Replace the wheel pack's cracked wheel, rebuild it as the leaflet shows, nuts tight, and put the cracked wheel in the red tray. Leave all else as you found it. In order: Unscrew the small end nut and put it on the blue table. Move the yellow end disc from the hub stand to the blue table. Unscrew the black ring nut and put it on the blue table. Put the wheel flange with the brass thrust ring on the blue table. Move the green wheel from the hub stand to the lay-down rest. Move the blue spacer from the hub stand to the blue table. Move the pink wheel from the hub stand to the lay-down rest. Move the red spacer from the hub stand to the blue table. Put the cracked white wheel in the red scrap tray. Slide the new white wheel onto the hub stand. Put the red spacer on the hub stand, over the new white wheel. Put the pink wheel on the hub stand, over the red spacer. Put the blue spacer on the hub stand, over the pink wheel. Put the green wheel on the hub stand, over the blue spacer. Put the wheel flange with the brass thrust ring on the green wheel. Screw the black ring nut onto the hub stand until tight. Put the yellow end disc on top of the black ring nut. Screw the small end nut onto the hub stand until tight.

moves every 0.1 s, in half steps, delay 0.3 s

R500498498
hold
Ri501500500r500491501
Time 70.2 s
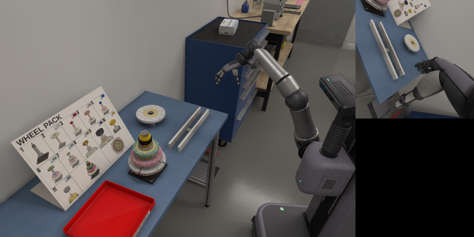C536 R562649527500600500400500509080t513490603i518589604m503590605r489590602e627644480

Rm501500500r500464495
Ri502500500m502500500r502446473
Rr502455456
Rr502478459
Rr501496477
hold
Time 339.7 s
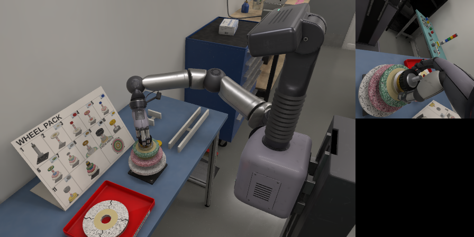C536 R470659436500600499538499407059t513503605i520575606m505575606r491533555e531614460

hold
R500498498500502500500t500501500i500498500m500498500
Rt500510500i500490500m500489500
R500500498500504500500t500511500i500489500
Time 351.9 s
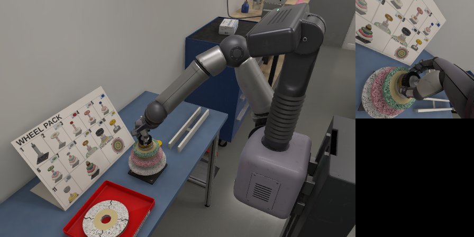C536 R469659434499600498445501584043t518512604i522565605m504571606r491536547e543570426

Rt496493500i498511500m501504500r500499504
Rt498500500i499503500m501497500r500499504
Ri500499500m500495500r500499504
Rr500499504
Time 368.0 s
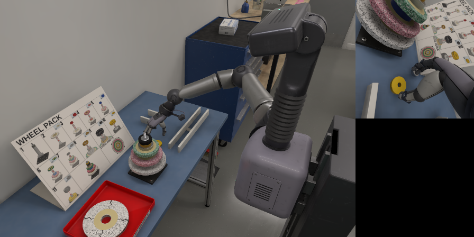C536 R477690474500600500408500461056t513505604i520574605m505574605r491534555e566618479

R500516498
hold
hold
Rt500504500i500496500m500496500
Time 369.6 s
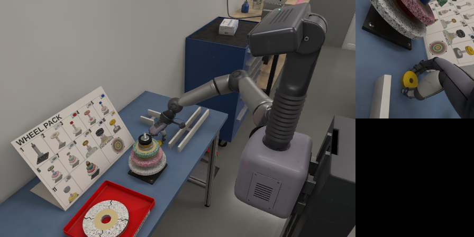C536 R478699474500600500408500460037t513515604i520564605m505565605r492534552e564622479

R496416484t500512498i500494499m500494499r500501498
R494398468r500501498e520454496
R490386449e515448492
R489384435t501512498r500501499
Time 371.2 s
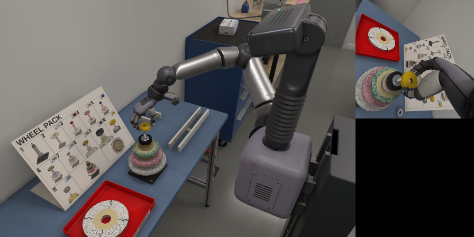C536 R471646436500600501408500460037t513515604i520564605m505565605r491536547e562591468

hold
R498506496
R498512496
R500514496500504500500
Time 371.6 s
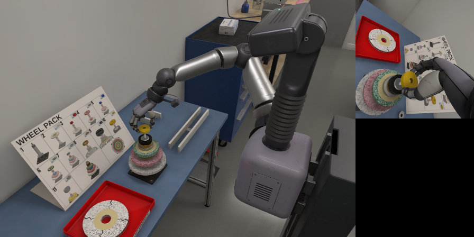C536 R471646435500600500408500460037t513515604i520564605m505565605r491536547e561591468

R500510496500512500500
R500506496500520500500
R500504498502526500500
R500502498502530500500
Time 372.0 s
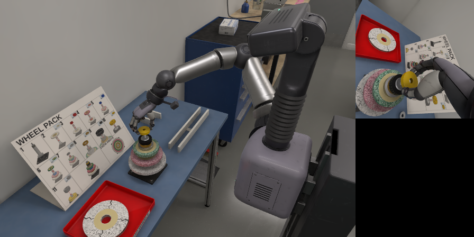C536 R470649435500600500407500463037t513515604i520564605m505565605r491536547e561590467

R500502498500532500500
R502502496500532500500
R500504498500532500500e496464466
R500502498502532500500
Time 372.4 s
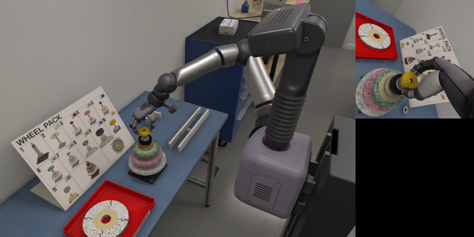C536 R470650435500600500402500480037t513515604i520564605m505565605r491536547e561584463

R500504498502530500500
R500510498500522500500
R500520498500514500500
R500524498500510500500
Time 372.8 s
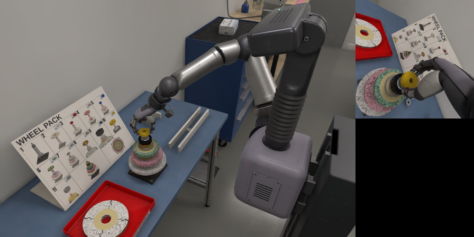C536 R470650435500600500400500500037t513515604i520564605m505565605r491536547e560577456

R502524498500508500500
R502516496
hold
R500502498
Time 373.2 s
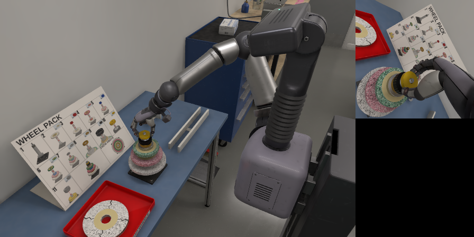C536 R470655435500600500400500508037t513515604i520564605m505565605r491536547e557575451

hold
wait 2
Rt501509499i500495500m500495499
Rt500503500i500498500m500498500
Rt500499500i500501500m500501500
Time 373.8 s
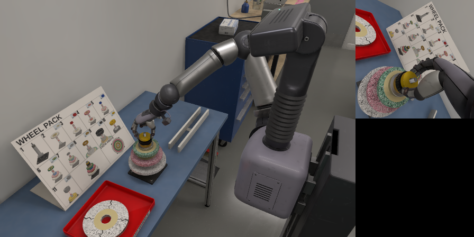C536 R470656435500600500400500509039t513513605i520565605m505566605r491536547e557574450

Rt500498500i500502500m500502500
R500500498t500498500i500503500m500503500
hold
Rt500499500m500501500
R500496498t500499500r500499503
R500492498r500499504
R500470498r500499504
R498454502500498500500r500499505
R491464527500486500500r500499504
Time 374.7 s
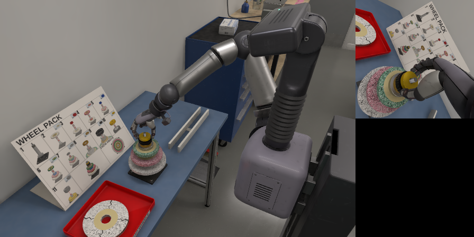C536 R470655435500600500400500509043t513511605i520567605m505568605r492535549e557574450

R480496559500472500500
R474542588500460500500r500500502
R469576600500454500500
R471600600500454500500r500500501
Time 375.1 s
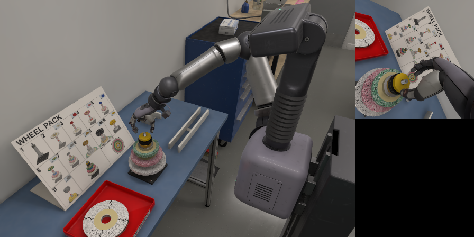C536 R469650439500600500400500501044t513511605i520567605m505568605r492534554e560579457

R472610592502456502500
R475616585502458502500
R476616577502462502500
R481602567500468502500
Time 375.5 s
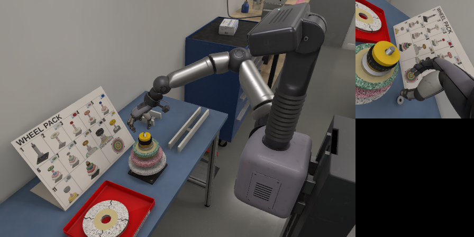C536 R463666457501600499404501473044t513511605i520567605m505568605r492534555e556601471

R487580550500476502500
R493546527500484502500
hold
hold
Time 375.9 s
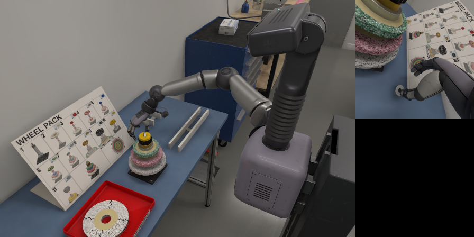C536 R460685470501600499411500454044t513511605i520567605m505568605r492534556e549620474

hold
hold
R498520502502502500500
R497544506504502500500
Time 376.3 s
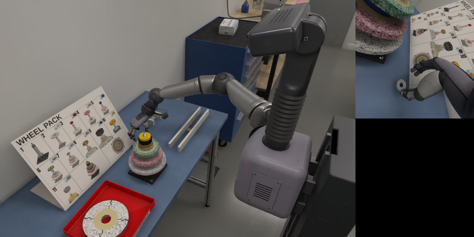C536 R459687472500600499413500451044t513511605i520567605m505568605r492534556e548622473

R496558504
R498556500e490536497
R500536498e496526498
Re500514498
hold
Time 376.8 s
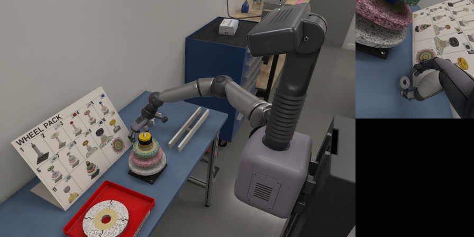C536 R459695473500600501413501451044t513511605i520567605m505568605r492534556e546627473

hold
hold
Rt500504500i500496500m500496500
Rt500512500i500488500m500488500
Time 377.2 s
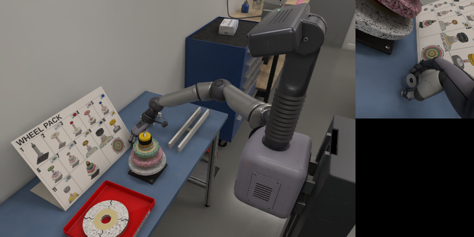C536 R459699473500600501413501451044t513511605i520567605m505568605r492534556e545629472

R502498498t500512500i500488500m500488500
Rt500511500i500489500m500489500
Rt500505499i499498499m500498499r500500499
Rt501513496i499495498m500496497r500500498
